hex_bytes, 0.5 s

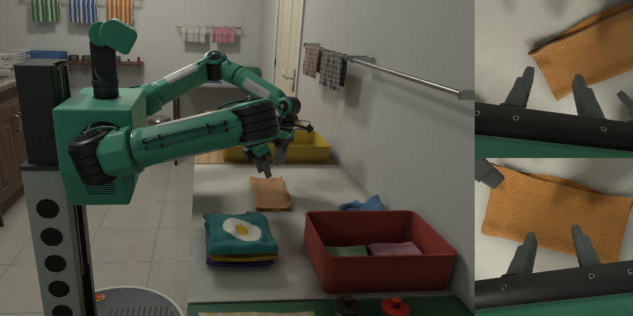R 112 517 1283, 34 93 15, 44 -2 -90, 46. L 176 518 1398, -11 99 -12, -49 -15 -86, 51. Base. Camera 610, 1 34 94, 100 -3 0

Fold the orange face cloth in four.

8015898A172D825A8A9528058438B68777AA44D8A5800800800
